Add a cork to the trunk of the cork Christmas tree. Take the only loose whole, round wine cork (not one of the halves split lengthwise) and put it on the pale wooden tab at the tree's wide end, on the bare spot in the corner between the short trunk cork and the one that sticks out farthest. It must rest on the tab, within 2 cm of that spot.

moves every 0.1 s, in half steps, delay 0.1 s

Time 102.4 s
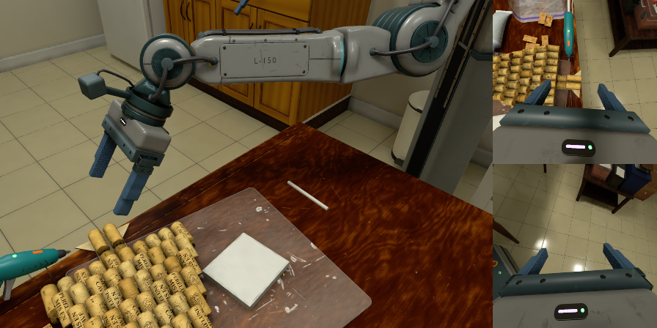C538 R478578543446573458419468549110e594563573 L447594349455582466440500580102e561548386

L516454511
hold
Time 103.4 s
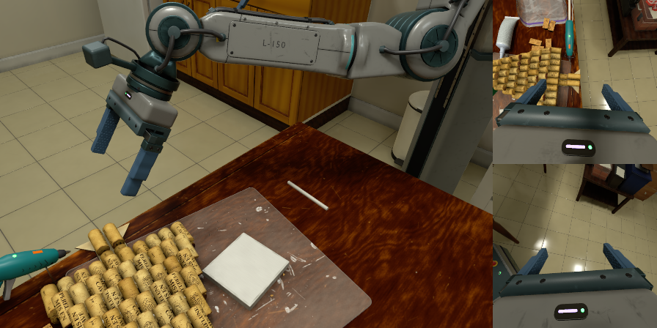C538 R478578543446573458419468549110e594563573 L450587351455582466440500580110e564549384

hold
hold
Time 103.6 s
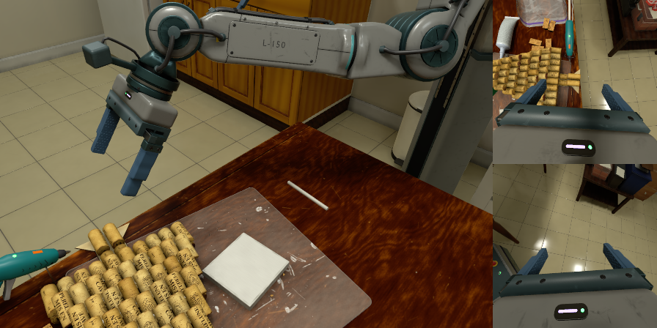C538 R478578543446573458419468549110e594563573 L450587351455582466440500580110e564549384

done
